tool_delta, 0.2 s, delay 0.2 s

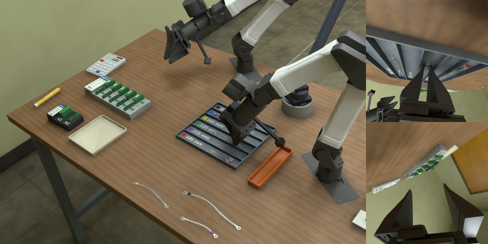R -109 764 1283, -84 37 -39, 29 -31 -91, 75. L 104 860 927, -41 85 33, -63 0 -78, 13. Camera 878, -5 64 77, 100 8 0

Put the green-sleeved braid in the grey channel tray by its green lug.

R500500500 L500499496500500500502
